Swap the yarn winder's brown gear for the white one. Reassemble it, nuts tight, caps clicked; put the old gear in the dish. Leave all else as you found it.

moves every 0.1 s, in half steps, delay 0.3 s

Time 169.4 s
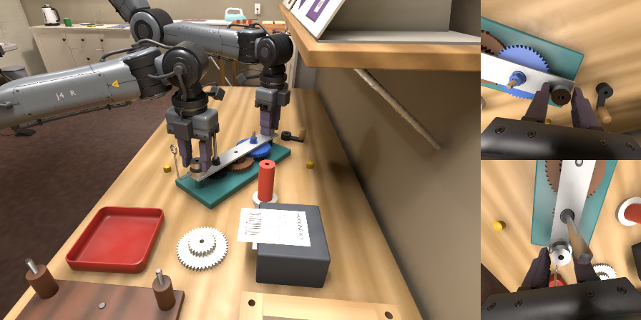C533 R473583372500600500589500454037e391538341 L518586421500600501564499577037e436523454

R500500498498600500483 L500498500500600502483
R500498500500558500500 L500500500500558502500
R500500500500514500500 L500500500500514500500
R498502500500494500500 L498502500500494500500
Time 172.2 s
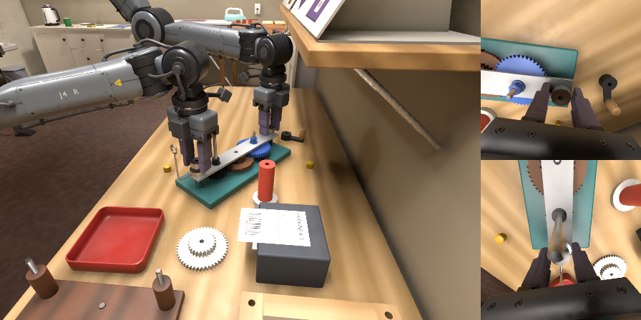C533 R473583372500600500583500444037e393538340 L518586421500600501572500569037e437522455

R500500500500558500500 L500500500500558502500
R500500500500514500500 L500500500498512500500
R498500500500494502500 L498502500498494500500
R500500498500484500500 L500500500500484500500
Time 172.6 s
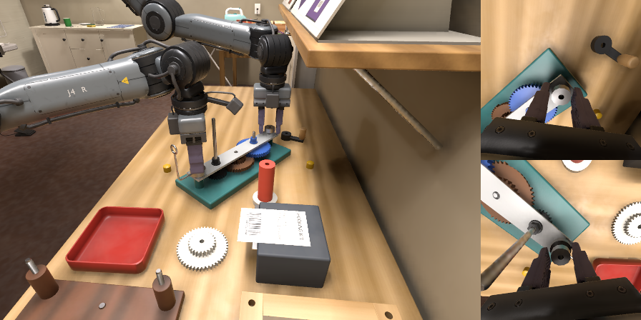C533 R473583372500600500512500401037e398537337 L518585421500600501600500490037e444517457

R500500500500448500500 L500500500500448500500
R500500500500412500491 L500500500500410500491
R500500500500396500500 L500500500500394500500
R500500500500394500500 L500502500500392500500
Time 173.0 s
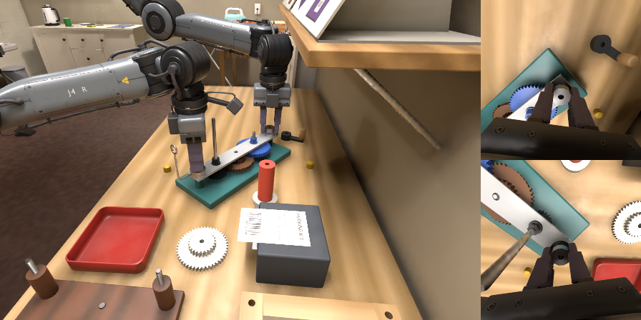C533 R473582372500600500521500402027e398536337 L518585421500600500600500499027e444517458

R500500500500392500500 L500502500498392500500
R500500500500392500500 L498502500498392500500
R500500500500394500500 L498502500500392500500
R500500500500402500510 L498502500500400500510
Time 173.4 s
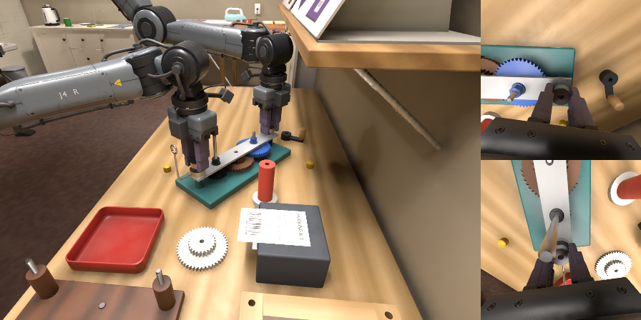C533 R473582372500600500584500446027e393538340 L518585421500600500571500570027e438521455

R500500500500444500500 L498502500500442500500
R500500500500494500500 L498500500500492500500
R500500500500548500500 L500500498500548500500
R500500500500590500500 L502500500500590500500
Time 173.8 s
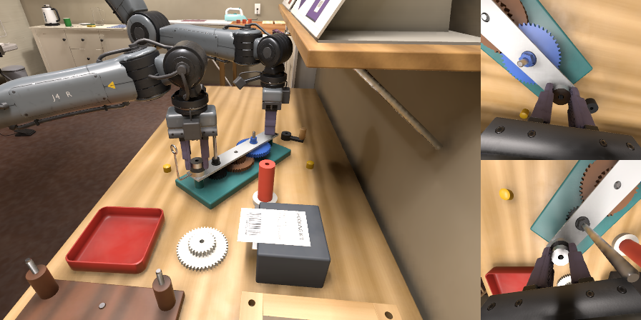C533 R473582372500600500599500517027e389539343 L518585421500600500505500600027e434524453

R502500500500608500500 L502500500500606500500
R500500500500610500500 L500500500500608500500
R500500500500608500500 L500500500500608500500
R500500500500608500500 L500498500500608500500
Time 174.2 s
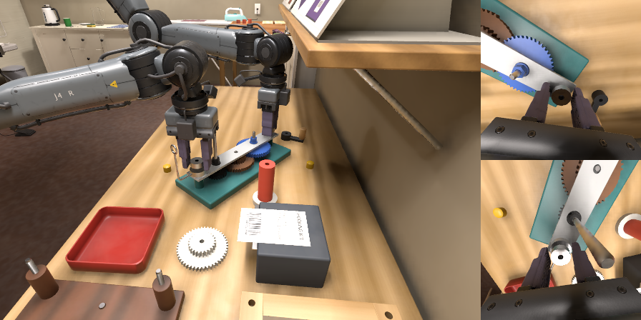C533 R473582372500600500596500473037e390539342 L518585421500600501547499588037e435523454

R500500500500608500500 L500500500500608502500
R498500500500600500483 L500500500500600502483
R500500500500558500500 L500498500500558500500
R500500500500514502500 L500500500500514500500
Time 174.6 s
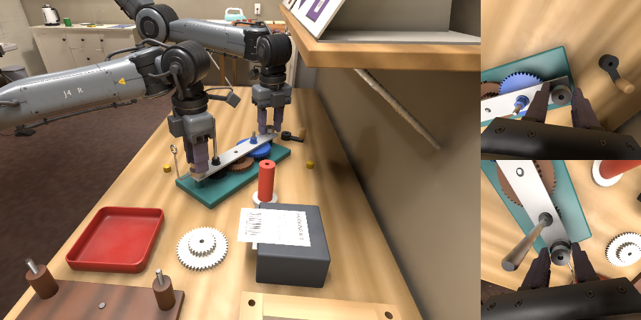C533 R473582372500600500553500415037e395537338 L518585421501600500594499534037e440520456

R498500500500494502500 L500502500498492500500
R500500500500484500500 L500502500498482500500
R500500498500448500500 L500502500500448500500
R500500498500410500500 L500502500500410500491
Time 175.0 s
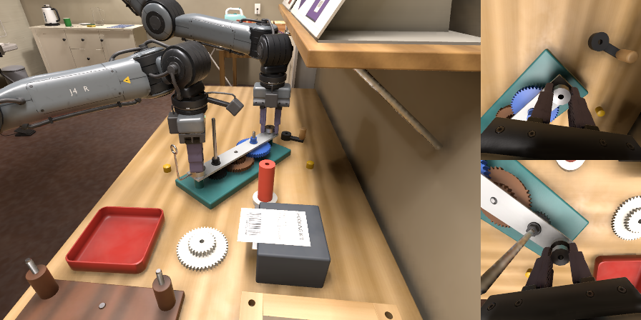C533 R473582372500600500511500401028e399536336 L518585421501600500599500489027e444517458

R500500500500396500491 L500502500500394500500
R500500500500394500500 L500502500500392500500
R500500500500392500500 L500502500498390500500
R500500500500392500500 L498502500498390500500
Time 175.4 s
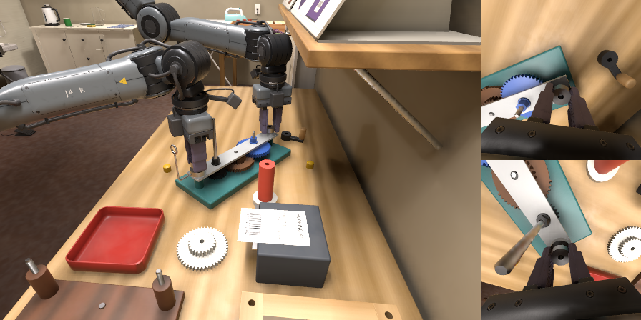C533 R473582372500600500547500412027e396537338 L518585421501600500597499526027e440520456

R500500500500394500500 L498502500500392500500
R500500500500402500510 L498502500498400500510
R500500500500444500500 L498502500498440500500
R500500500500494500500 L498502500500490500500
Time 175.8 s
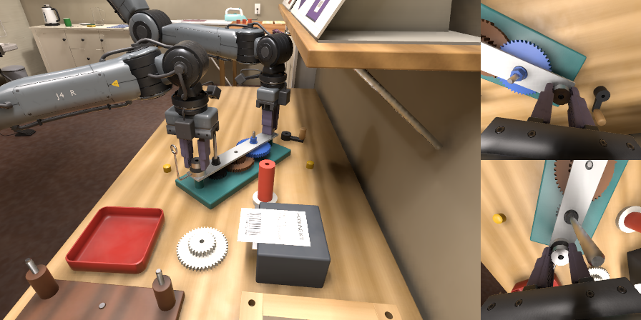C533 R473582372500600500599500484027e391538341 L518585421500600500538499593027e435523454

R500500500500548500500 L498500498500546500500
R500500500500590500500 L500500500500588500500
R500500500500606500500e514498488 L502500500500606500500
R500500500500610500500 L502500500500610502500e528482510
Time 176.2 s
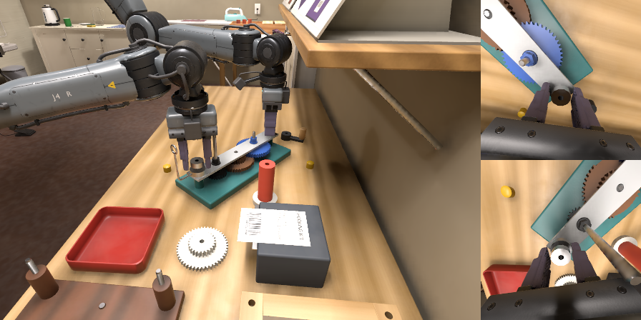C533 R473582372500600500599500511037e389539343 L517585421500600500510500599037e433524453

R500500500500610500500 L500498500500608502500
R502500500500608500500 L502498500500608500500
R500500500500608500500 L500500500500608500500
R500500500500600500483 L500500500500600500483
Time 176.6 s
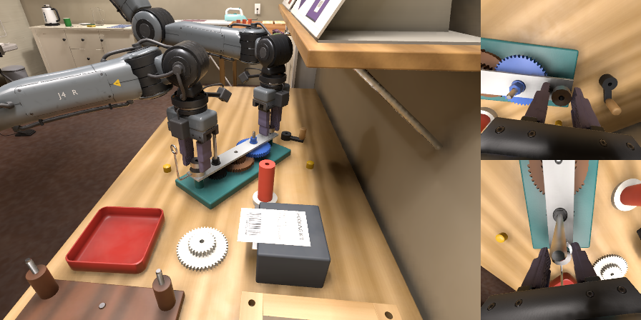C533 R473582372500600500577500436037e393538340 L518585421500600501579500561037e437522455

R500500500500558500500 L500500500498558502500
R500500500500514500500 L500500500500512502500
R498500500500494500500 L498500500500492500500
R500500498500482500500 L498500500500484500500
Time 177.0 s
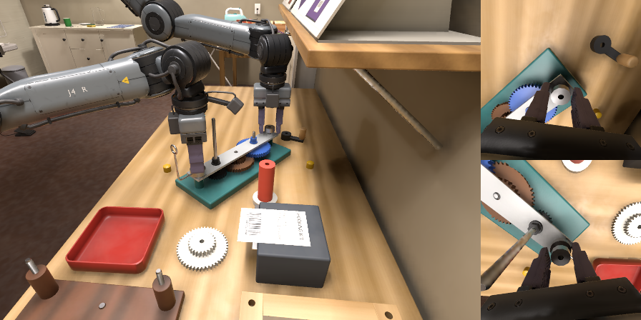C533 R473582372500600500512500401037e398537337 L518585421501600500599499490037e443517457

R500500498500448500500 L500500500500448500500
R500500498498412500491 L500500500500410500500
R500500498500396500500 L500500500500396500491
R500500498500392500500 L500500500500392500500
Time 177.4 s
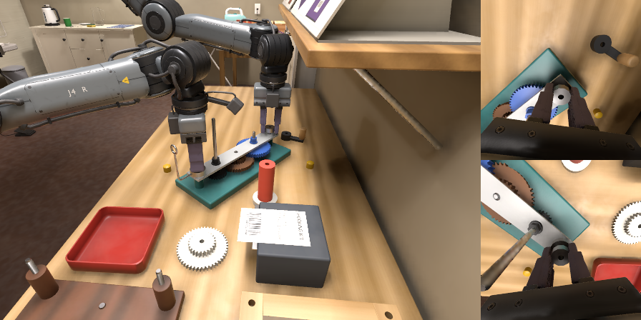C533 R473582372500600500521500402027e398537337 L518585421500600500600500499027e444517457

R500500498500392500500 L500500500500390500500
R500500498500392500500 L498500500500392500500
R500500498500392500500 L498502500500392500500
R500500498500400500500 L498502500500400500500
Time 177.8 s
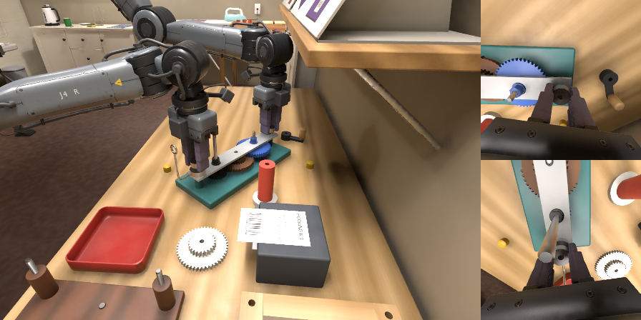C533 R473582372500600500584500445027e393538340 L518585421500600500571500570027e438521455

R500500498500438500500 L498502500500438500500
R500500498500478500500 L498502500500478500500
hold
hold
